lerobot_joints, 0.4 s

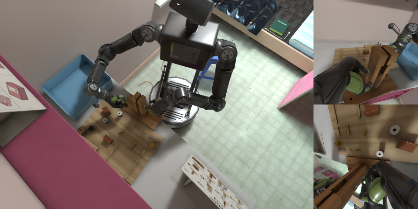R joints 29 54 -19 90 105 -99 75, 402 -253 153, -43 89 -15, 34 1 -94, 11, tips 17 26 107, 19 59 108, 7 45 64, -10 42 57, -22 41 52. L joints 35 12 -48 120 34 -75 66, 384 -115 166, -20 -64 -74, -96 29 0, 15, tips 15 -25 124, 15 -68 125, 7 -43 74, -10 -40 66, -21 -39 59. Torso joints 404. Base. Camera 772 49 1261, -34 -10 -93, -31 95 1
{"right_j1.pos": 28.9, "right_j2.pos": 53.7, "right_j3.pos": -19.0, "right_j4.pos": 89.6, "right_j5.pos": 105.2, "right_j6.pos": -98.7, "right_j7.pos": 75.1, "right_grip.pos": 11, "right_thumb_x.pos": 17.4, "right_thumb_y.pos": 25.8, "right_thumb_z.pos": 107.4, "right_index_x.pos": 18.8, "right_index_y.pos": 58.5, "right_index_z.pos": 108.2, "right_middle_x.pos": 6.7, "right_middle_y.pos": 44.5, "right_middle_z.pos": 63.9, "right_ring_x.pos": -9.7, "right_ring_y.pos": 42.4, "right_ring_z.pos": 57.3, "right_little_x.pos": -21.5, "right_little_y.pos": 40.7, "right_little_z.pos": 52.4, "left_j1.pos": 34.7, "left_j2.pos": 12.3, "left_j3.pos": -48.4, "left_j4.pos": 120.3, "left_j5.pos": 34.2, "left_j6.pos": -75.3, "left_j7.pos": 65.6, "left_grip.pos": 16, "left_thumb_x.pos": 15.1, "left_thumb_y.pos": -25.5, "left_thumb_z.pos": 124.4, "left_index_x.pos": 14.9, "left_index_y.pos": -67.7, "left_index_z.pos": 125.3, "left_middle_x.pos": 6.7, "left_middle_y.pos": -43.1, "left_middle_z.pos": 73.8, "left_ring_x.pos": -10.3, "left_ring_y.pos": -40.2, "left_ring_z.pos": 66.1, "left_little_x.pos": -21.2, "left_little_y.pos": -39.3, "left_little_z.pos": 59.3, "t1.pos": 404.1, "forward.pos": 0.0, "left.pos": 0.0, "turn_left.pos": 0.0}

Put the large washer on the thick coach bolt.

{"right_j1.pos": 23.7, "right_j2.pos": 57.1, "right_j3.pos": -17.9, "right_j4.pos": 95.4, "right_j5.pos": 110.2, "right_j6.pos": -96.1, "right_j7.pos": 93.3, "right_grip.pos": 0, "right_thumb_x.pos": 17.1, "right_thumb_y.pos": 28.1, "right_thumb_z.pos": 105.6, "right_index_x.pos": 19.7, "right_index_y.pos": 52.7, "right_index_z.pos": 104.8, "right_middle_x.pos": 6.7, "right_middle_y.pos": 44.6, "right_middle_z.pos": 63.9, "right_ring_x.pos": -9.8, "right_ring_y.pos": 42.6, "right_ring_z.pos": 57.2, "right_little_x.pos": -21.2, "right_little_y.pos": 40.8, "right_little_z.pos": 52.4, "left_j1.pos": 34.7, "left_j2.pos": 12.3, "left_j3.pos": -48.4, "left_j4.pos": 120.3, "left_j5.pos": 34.2, "left_j6.pos": -75.3, "left_j7.pos": 65.6, "left_grip.pos": 15, "left_thumb_x.pos": 15.2, "left_thumb_y.pos": -25.4, "left_thumb_z.pos": 124.2, "left_index_x.pos": 14.9, "left_index_y.pos": -67.3, "left_index_z.pos": 125.4, "left_middle_x.pos": 6.6, "left_middle_y.pos": -43.1, "left_middle_z.pos": 73.6, "left_ring_x.pos": -10.3, "left_ring_y.pos": -40.2, "left_ring_z.pos": 66.2, "left_little_x.pos": -21.6, "left_little_y.pos": -39.4, "left_little_z.pos": 58.5, "t1.pos": 404.1, "forward.pos": -0.2, "left.pos": 0.0, "turn_left.pos": 0.0}
